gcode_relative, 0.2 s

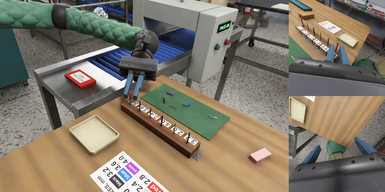R 620 -166 215, 0 0 -100, 0 -100 0, 110. L 842 143 51, -11 -93 -35, -99 12 0, 16. Camera 899 -299 365, -4 81 -58, 100 8 4

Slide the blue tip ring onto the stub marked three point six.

T2 G91 G1 X0.6 Y2.6 Z11.8
